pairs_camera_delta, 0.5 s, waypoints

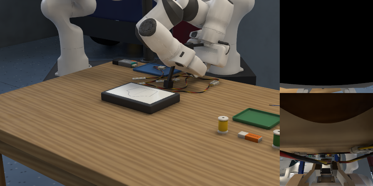R 190 -74 1717, 59 51 63, -60 -24 76, 20. L 221 -83 1738, -34 94 3, -59 -24 77, 22. Camera 520, -3 -95 -32

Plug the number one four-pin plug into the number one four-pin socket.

R: position x=+6 y=-1 z=+5 rotation rx=+0.6 ry=-0.1 rz=-1.0 grip=-20 | L: position x=-7 y=+3 z=-4 rotation rx=-0.3 ry=-0.1 rz=+0.2 grip=-22
